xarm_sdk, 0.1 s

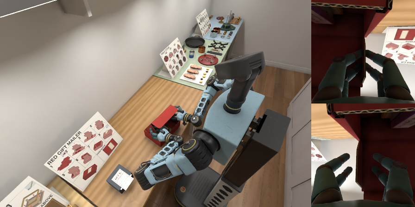R 449 -107 141, 97 -2 -26, 3 100 2, 51, tips 19 -37 130, 19 30 131, -19 30 131, -19 -35 130. L 448 112 142, 97 3 -26, -4 100 -2, 0, tips 18 8 129, 19 -4 130, -19 -6 130, -19 6 131. Base. Camera -12 517 1059, 48 -49 -73, -76 -65 -7
right.set_servo_cartesian([448.6, -106.8, 141.0, 176.0, 75.0, 174.7])
right.set_gripper_position(388)
right.move_thumb(18.6, -37.2, 130.1)
right.move_index(18.6, 29.9, 130.7)
right.move_middle(-18.6, 29.5, 131.2)
right.move_ring(-18.6, -34.8, 130.3)
left.set_servo_cartesian([447.9, 112.1, 142.2, -175.1, 74.9, -173.2])
left.set_gripper_position(0)
left.move_thumb(18.2, 8.1, 129.4)
left.move_index(18.6, -4.5, 129.6)
left.move_middle(-18.6, -6.4, 130.3)
left.move_ring(-18.6, 6.2, 130.6)
base.move(0.0, 0.0, 0.0)

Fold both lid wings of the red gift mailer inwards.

right.set_servo_cartesian([448.9, -107.2, 141.5, 176.5, 74.9, 175.1])
right.set_gripper_position(391)
right.move_thumb(18.6, -33.2, 131.1)
right.move_index(18.6, 32.7, 130.3)
right.move_middle(-18.6, 32.8, 131.1)
right.move_ring(-18.6, -33.7, 131.0)
left.set_servo_cartesian([448.0, 111.9, 141.6, -175.9, 75.1, -173.9])
left.move_thumb(18.2, -11.5, 118.7)
left.move_index(18.6, 23.6, 109.6)
left.move_middle(-18.6, 24.3, 108.2)
left.move_ring(-18.6, -27.8, 103.6)
base.move(-0.1, 0.0, 0.0)
